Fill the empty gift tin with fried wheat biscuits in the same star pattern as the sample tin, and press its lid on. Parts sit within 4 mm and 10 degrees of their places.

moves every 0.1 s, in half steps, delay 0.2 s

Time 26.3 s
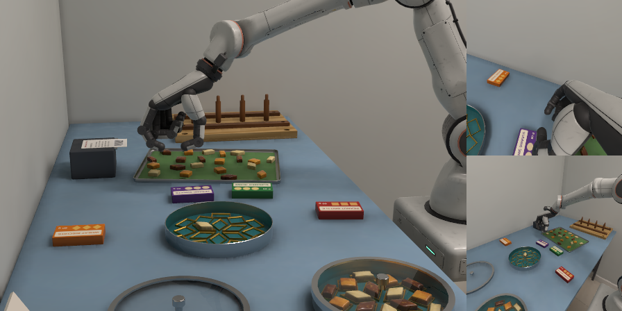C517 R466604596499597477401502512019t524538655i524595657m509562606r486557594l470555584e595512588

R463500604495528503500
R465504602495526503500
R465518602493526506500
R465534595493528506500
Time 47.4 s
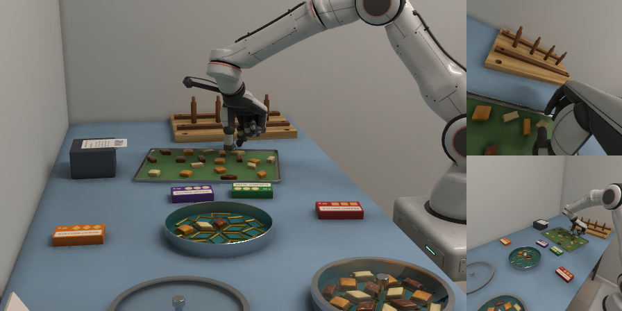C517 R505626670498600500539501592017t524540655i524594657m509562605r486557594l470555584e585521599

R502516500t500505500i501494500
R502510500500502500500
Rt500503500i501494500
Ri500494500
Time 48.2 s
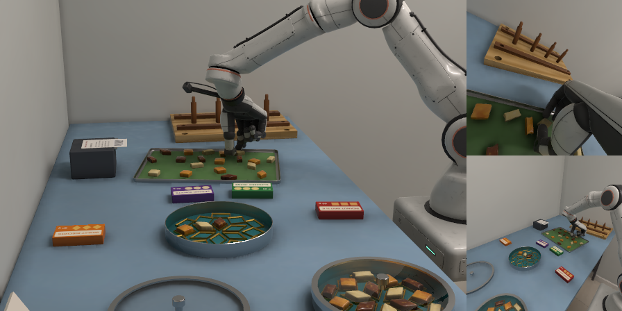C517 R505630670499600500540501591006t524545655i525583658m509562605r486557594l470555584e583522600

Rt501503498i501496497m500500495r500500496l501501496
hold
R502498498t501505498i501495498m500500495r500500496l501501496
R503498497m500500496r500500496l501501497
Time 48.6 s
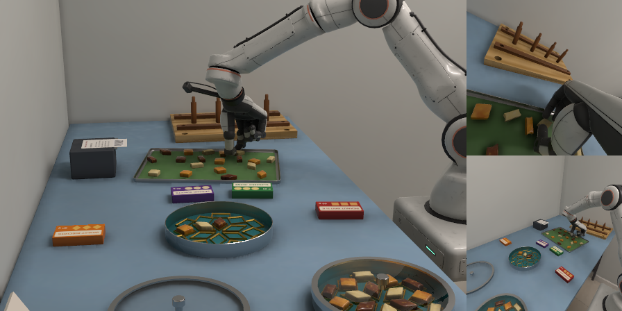C517 R505630670499600500540501591006t524545655i526583657m509562602r486557591l470556582e583522600

Rm500500496r500500496l500501497
Rm500500496r500501496l500501497
Rm500500496r500501496l500501497
hold
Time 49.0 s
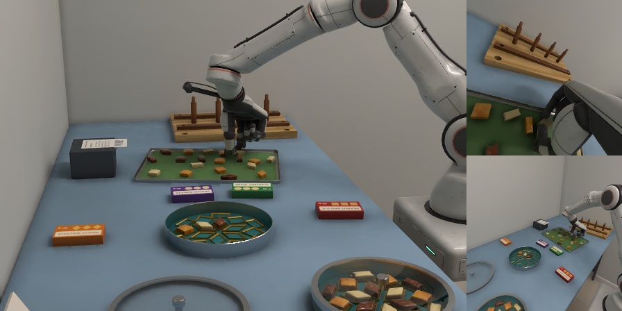C517 R505630669499600500540501592006t525545655i526583657m509562597r486557586l470557578e584522600

R502492498m500501497r499501497l500501498
R502482498
R503466493500498500500m500501498r499502499
R502448489500496500500
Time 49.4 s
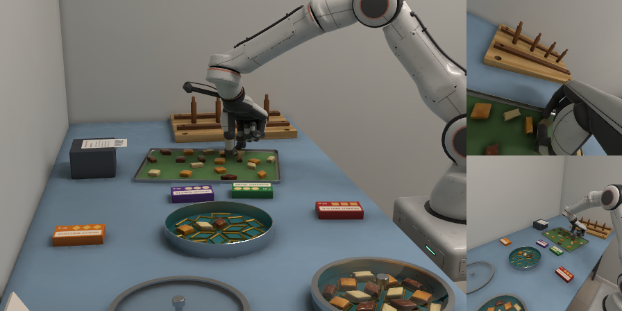C517 R505629669499600500540501591007t525545655i526583657m509563593r486558583l469559575e584521599

R502438471500494500500
R501434449500492500500
R501442422500492500500
R500462404500494500500
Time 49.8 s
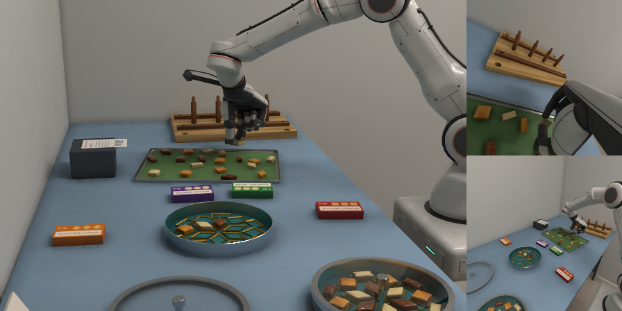C517 R505620666499600500538501593007t525545655i526583657m509563591r485559582l469559574e588518597

R499480392500494500500
R499492390500492498500
R500498387500492498500
R500500385498494498500
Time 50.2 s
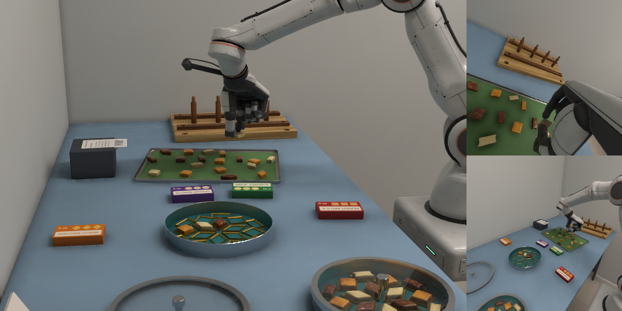C517 R505611644498600501532500595007t525545655i526583657m509563591r485559582l469559574e595512586

R500500385498492500500
R499500390498492500500
R500500387498492498500
R501500389498494498500
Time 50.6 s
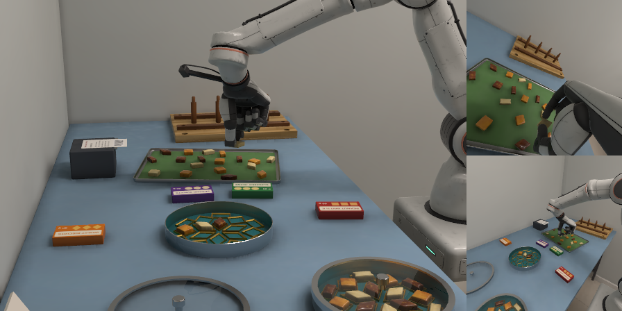C517 R505611620498600501527499596007t525545655i526583657m509563591r485559582l469559574e598510579

R500500387496494499500
R498500388496492499500
R498500388498492500500
R499500390498494500500
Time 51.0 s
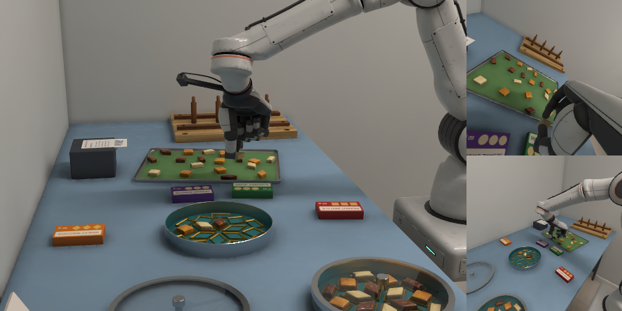C517 R504611596499600501522500598007t525545655i526583657m509563591r485559582l469559574e599510572

R498500388498492498500
R498500388498492498500
R499504390496492501500
R500510387496492501500
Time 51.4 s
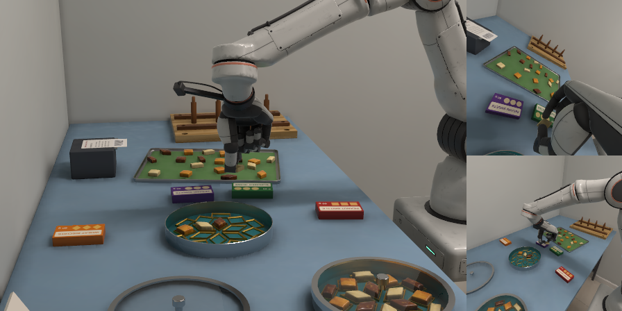C517 R504611572499600501516499599007t525545655i526583657m509563591r485559582l469559574e596512565

R500524398498492498500
R499542412498494498500
R498554435496494501500
R500558461496492501500
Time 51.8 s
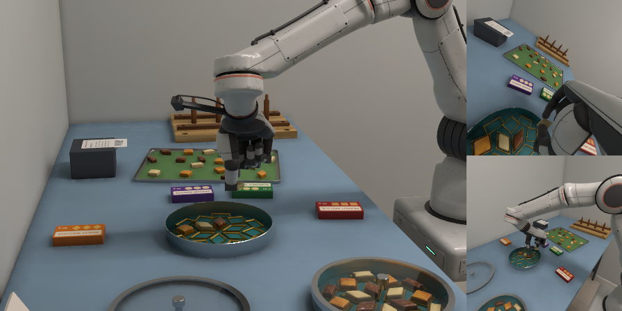C517 R504613551499600501512499599007t525545655i526583657m509563591r485559582l469559574e594515558

R501548484498492500500
R501534496498492500500
R500516500
R500506502
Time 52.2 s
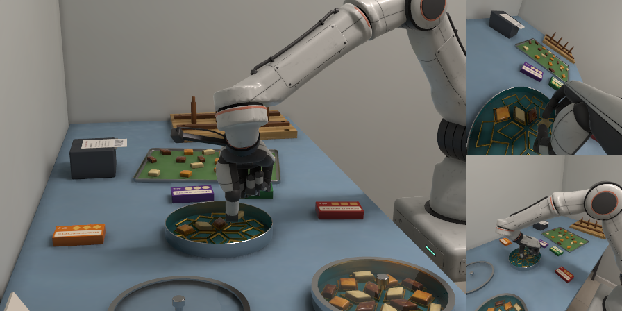C517 R503626541499600501506499600007t525545655i526583657m509563591r485559582l469559574e589519552

hold
hold
hold
R502498502500498500500
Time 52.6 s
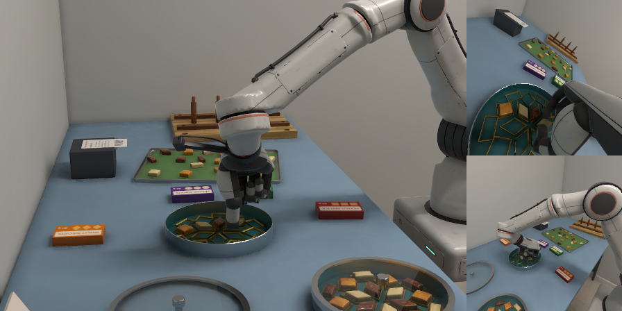C517 R503627540499600500505500600007t525545655i526583657m509563591r485559582l469559574e589519552

Rt500504499i500497499r500501499
R500506502t500501500i500499500r500500499
R501512504498498500500t500499500i500501500r500499500
R501510504t500498500r500499500
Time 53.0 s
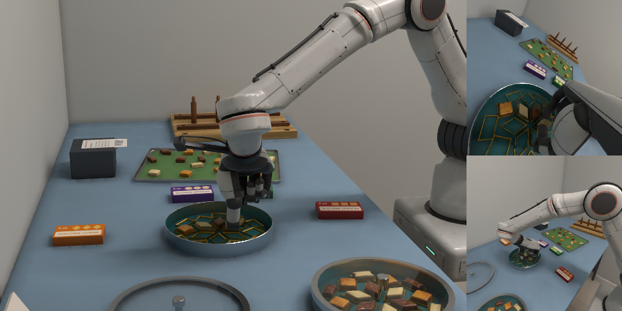C517 R503628540499600500504500600007t524545655i525583657m509563591r486560582l469559574e589519552

Rt500497500i500503500
Rt500494500i499508500m500499505r500499503l500499502
R502496502t500497500m500499508
R503488503t500500499m500500509r500499508l501497505
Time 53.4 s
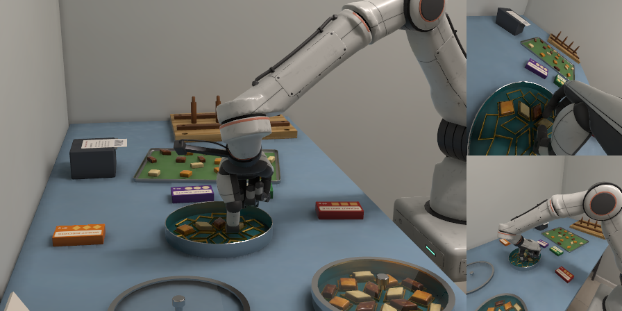C517 R503629541499600499503501600012t524542655i525586657m509563592r486558582l469559575e589519553

R501474506t500502500m500500508l501499504
R501458512500504502500i500500499m500500506r500500506
R499446525500508500500t500499500i500501499m499500503r500500503l500500502
R498446549500510500500i500502500m499500502r500500503l500500502
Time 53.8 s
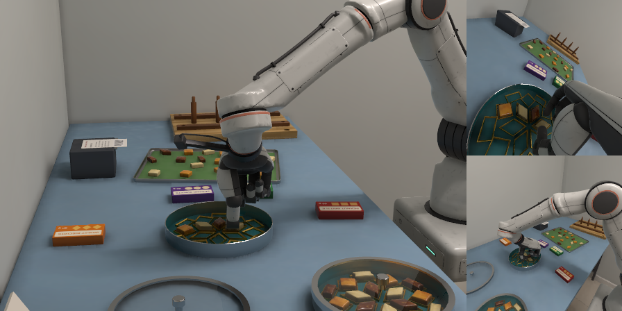C517 R503624542498600499504501600014t524542655i525591657m509562603r486557590l469557580e591517554

R498452574500508500500l500500502
R499468588500508500500r500500502l501500502
R498482593500510500500l501500502
R496492597500510500500
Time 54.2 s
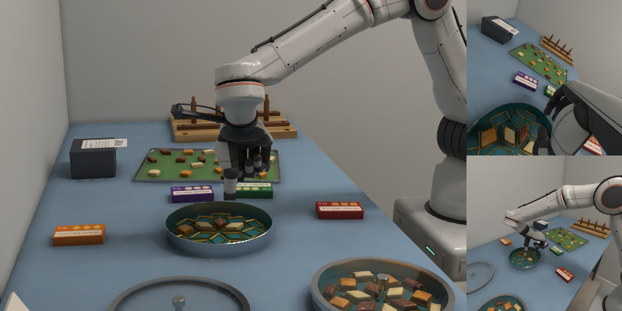C517 R502615556498600499510501599016t524540654i525593657m508562605r486557593l469556582e594514561

R498496597502508500500l500499502
R498498597502508500500
R496500595502508500500
R496500597502510500500l501500500
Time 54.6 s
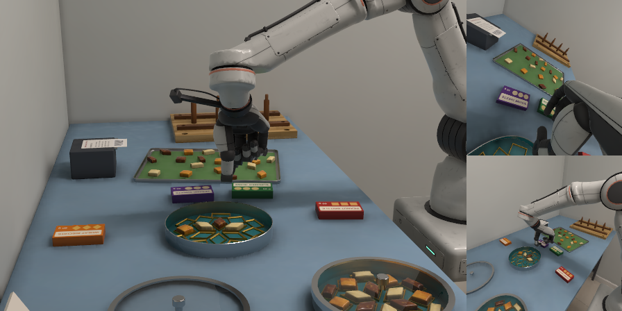C517 R501614576498600498517502599016t524540654i525593657m508562605r486557594l469555585e595512568

R498500595502510502500
R498502595502508502500
R498506595502508502500
R496518593502510500500
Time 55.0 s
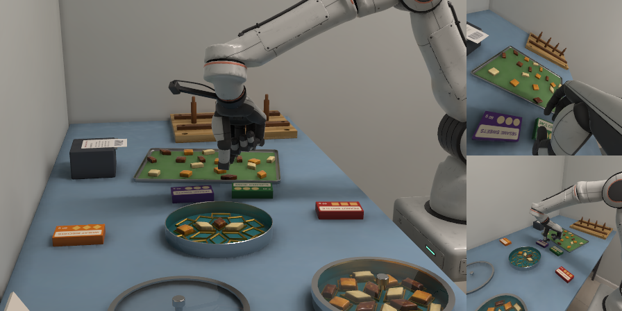C517 R501614597498600498523502597016t524540654i525593657m508562605r486557594l470556585e595512574

R496530585502510500500
R499542562502508502500
R500546539502508502500
R502536518502508502500
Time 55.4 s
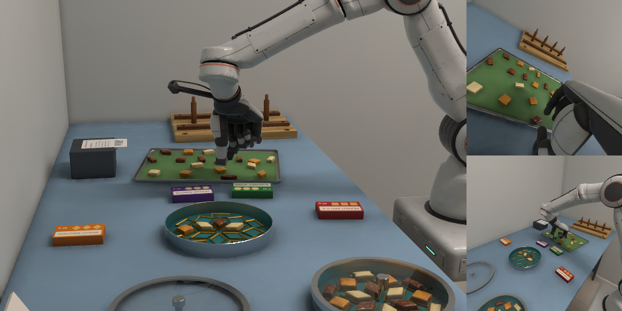C517 R500620615499600498530502595016t524540654i525593657m508562605r486557594l470556585e590514579

R501524506502506502500
R502510500502504502500
hold
R502498500500500500500
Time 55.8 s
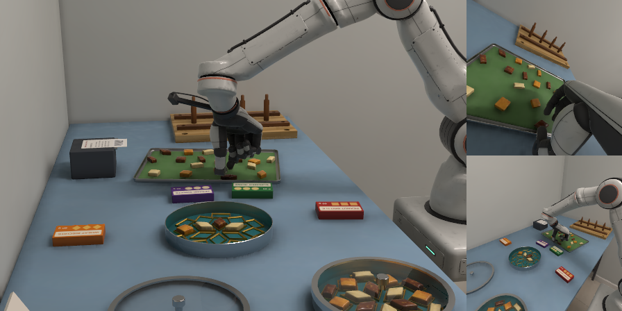C517 R500626617498600499534501594016t524540654i525593657m508562605r486557594l470556585e587516580

hold
R502500500
R502506500500502500500
R502510500500506498500t500503500i500497499
R500510500500506498500t500505500i500495499
R500508502500506500500t500501500i500499499
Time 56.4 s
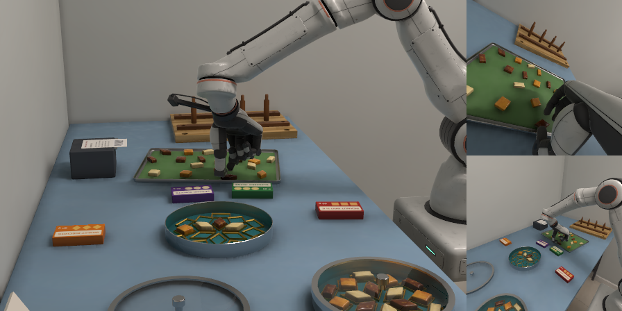C517 R500627617498600500535501594016t524540654i525593657m508562605r486557594l470556585e586517580

R504504507t500501499i500498499m500500499r500500498l500500499
R506500511t500499500i500498500m500500501r500500499l500500501
R509498512t500499500i500499500l501500500
R507498513t500501500i500498500m500500498r500500498l500500498
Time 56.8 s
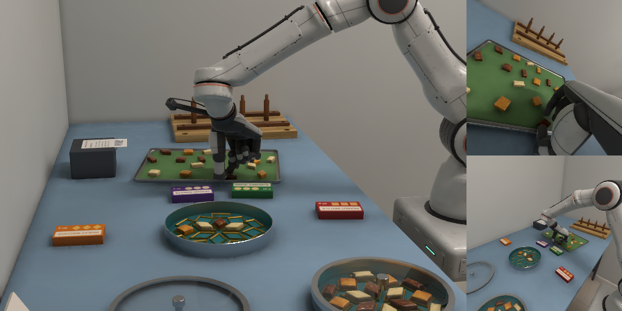C517 R500629618499600500539501592012t524543654i525590656m508562605r486557593l470556584e585518581

R504502507t500504500i500496500m500500501r500500501l501500500
R502504502m500500501l500500501
Rt500504500i500495500
R502500500i501495500
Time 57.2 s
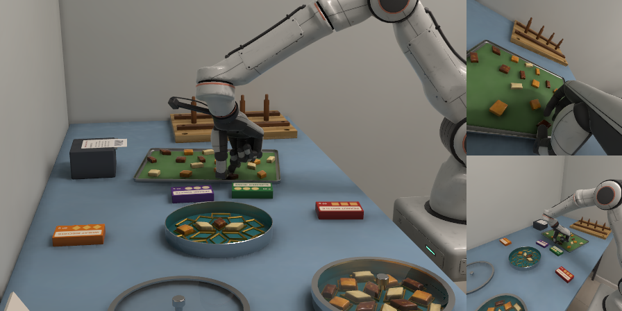C517 R501630620499600499539501592008t524545654i525588656m509561604r486557593l470555584e585518581

Rt500502500i501495500
Rt500499500i500499499m500501500l500500499
Rt500502499i500498498m500500497r500500497l500500497
Ri500498498m500499495r500500496l501500496
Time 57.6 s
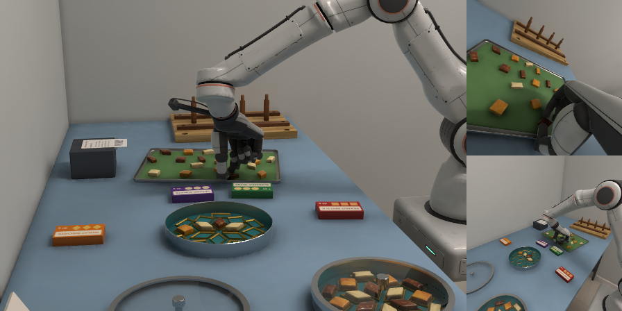C517 R501630620499600500539501592005t524547655i526585657m509561605r486557594l470556585e585518581

R502496500t501504499i501496499m500500495r500500496l501501496
R502488500m500500495r500500496l501501496
R502474498m500500495r500500496l501501496
R500458490502496500500m500500496r500501496
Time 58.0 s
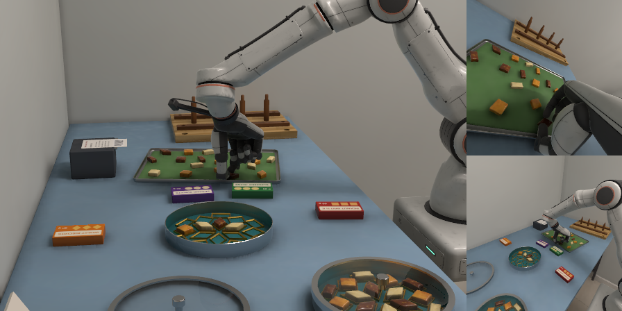C517 R501630620499600500538501592005t524547655i526584656m509561600r486557590l470556581e585517581

R497444478504494499500m500500496r500501496l500501497
R494440454504492499500m500501496r500501496l500501497
R491446430502492498500
R489462412503492497500m500502498r499502498l500501498
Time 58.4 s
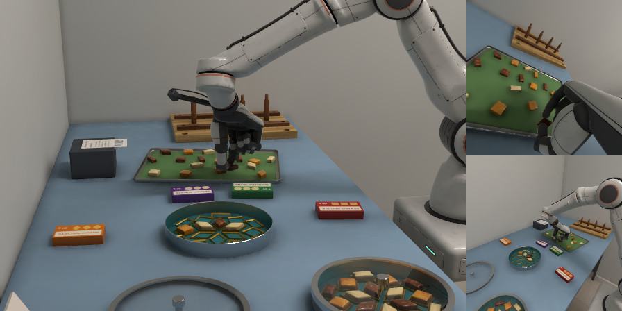C517 R500620616499600501536499593005t525546655i526584657m509562595r486558585l470557576e589515579

R487480404503492497500
R487494401502492500500
R487498401502492500500
R487500401502492500500
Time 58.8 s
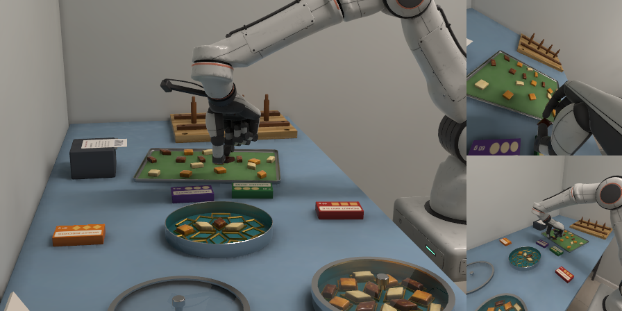C517 R498613600500600504530496595006t525546655i526584657m509563592r486559582l469559574e589515573

R485500403502492500500
R487500403502492498500
R487500401502490498500
R487500401500490500500
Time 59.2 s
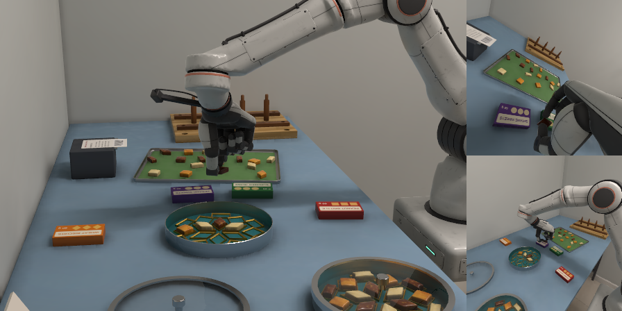C517 R494613576501600507524493597006t525546655i526584657m509564592r486559582l469559574e585519563

R487500403500492500500
R487502403502492500500
R485508403502492500500
R486520409502492502500
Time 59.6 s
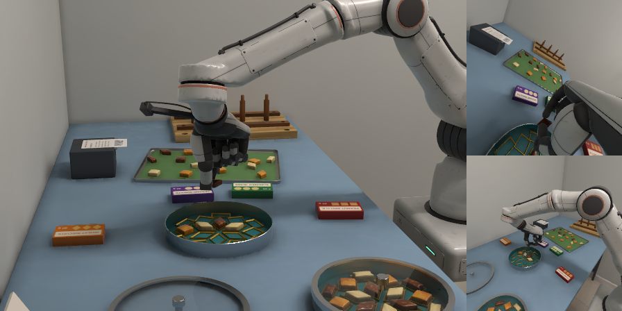C517 R491613557501600509518491598006t525546655i526584657m509564592r486559582l469559574e581523556

R488534417502490502500
R494544442500490500500
R496548464500492500500
R497538486500492500500
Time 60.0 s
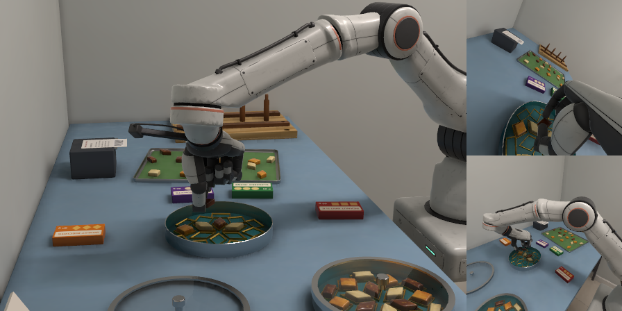C517 R488619535501599512511488599006t525546655i526584657m509564592r486559582l469559574e576534543

R499524496500494502500
R500508502500496502500
R502502502
hold
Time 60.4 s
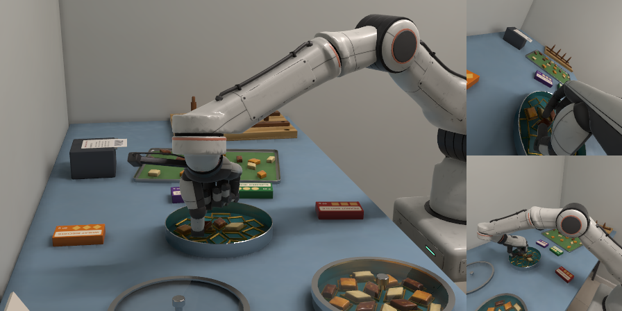C517 R487626532500599514507486599006t525546655i526584657m509564592r486559582l469559574e575536541

hold
hold
Rt501505498i500497499r500501499
R501498504
R501498506
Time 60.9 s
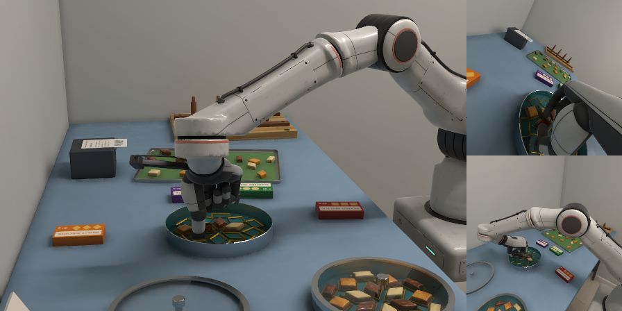C517 R487626532500599514506486599006t525546655i526584657m509564592r486559582l469559574e575536541

hold
hold
hold
R500504502498498500500t500502499i500498499
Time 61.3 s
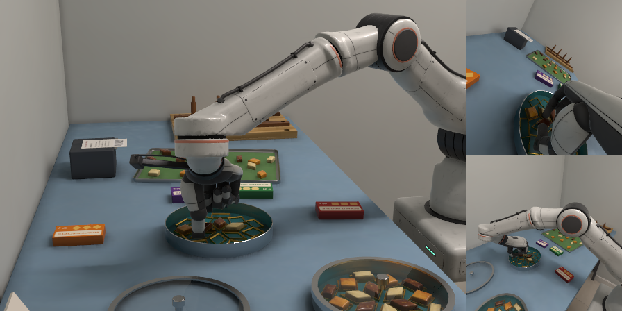C517 R487626532500599514506486599006t525547655i525584657m509564592r486560581l469559574e575536541

R502510502t499500500i500499500
R502508502t500499500i500501500
R502502502t500498500i500502500
Rt501497500i500503500
Rt500495500i499507500m500499506r500499502l501498503
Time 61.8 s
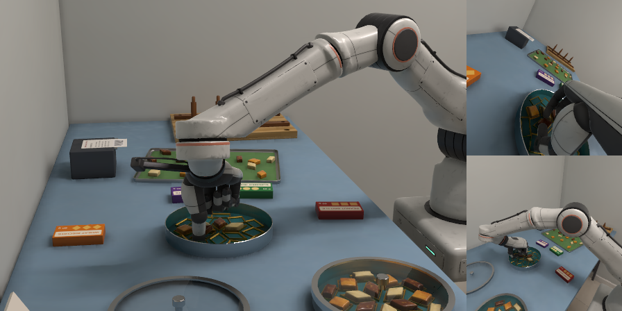C517 R487628532500599513505487599006t524547655i525584657m509564592r486560581l469559574e575536541

R501488504t500497500m500499508r500500505l501497505
R501476506i499503499m500500508r500498505l501496505
R503456512498500500500m500499507r500499503l500499507
R505444523496498501500t500499500i500501500m500499505r500500503
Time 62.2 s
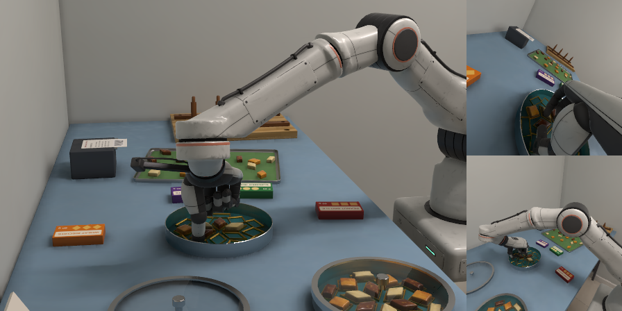C517 R487627532500599513505487599013t525542655i525591657m509563597r486559584l470557576e575536542

R508438547t499493500i499506500m500500503r500500503l500501504
R511444571498498498500t499493500i499507500m500500502l501500502
R515460589498498498500t499494500r500500503
R516476601r500500503l501500501
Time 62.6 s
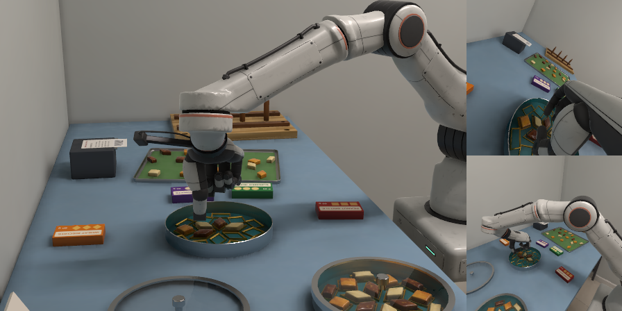C517 R488617537499599511504489599016t525540655i524593657m509562604r486559589l469556583e579529546

R519490604498500500500
R519496604498500500500r500499502
R517498607
R517498605500498500500r500499501
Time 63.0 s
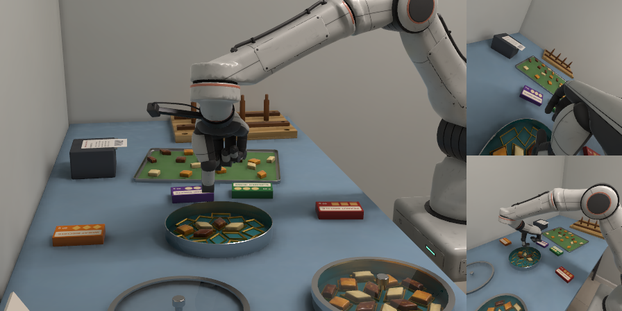C517 R492611561499600508503492600025t524534655i523599657m509562605r486558592l470555585e589517560

R517500607498498500500
R519498604
R519498604500500500500
R517498605500500500500
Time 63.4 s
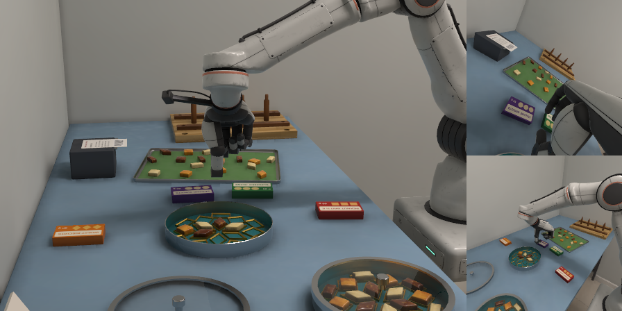C517 R495611580499600506502494600025t524534655i523599657m509562605r486557593l470555585e594513567

R517498607500498500500
R519498604500498500500
R518498602498500500500
R516498603
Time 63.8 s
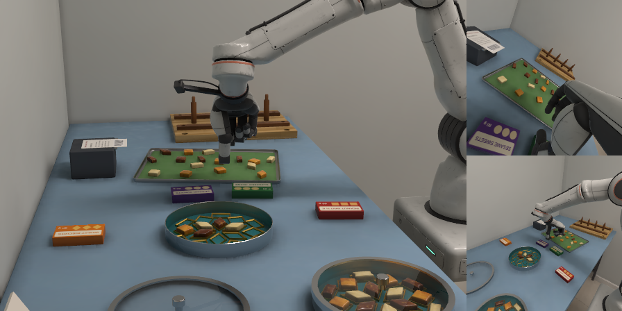C517 R499611606499600504500496600025t524534655i523599657m509562605r486557594l470555585e600509576

R517496605500498500500
R517500605500498500500
R517504605
R516512603500500502500
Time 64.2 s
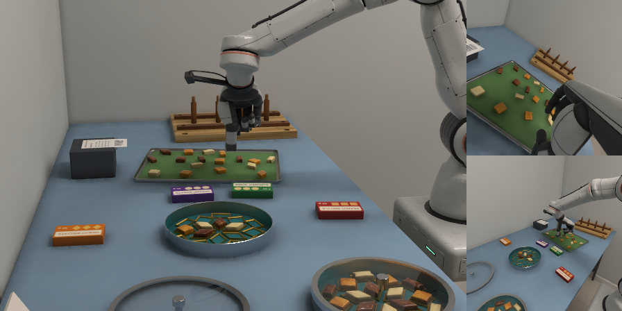C517 R502611628499600502499498600025t524534655i523599657m509562605r486557594l470555585e603508582

R516528595500498502500
R513542581500498500500
R508552556500500500500
R504550530500500502500
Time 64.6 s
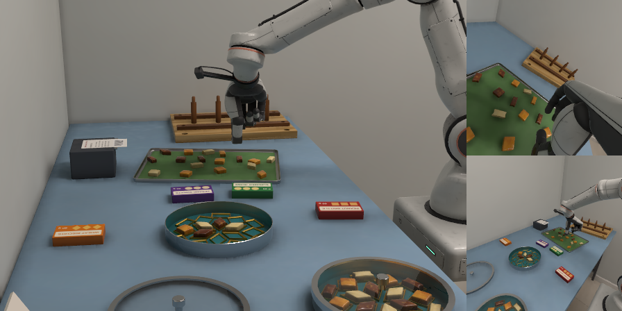C517 R506616649499600500498500600025t524534655i523599657m509562605r486557594l470555585e601509589

R503540512500498502500
R501526504500498500500
R502512500500500500500
hold
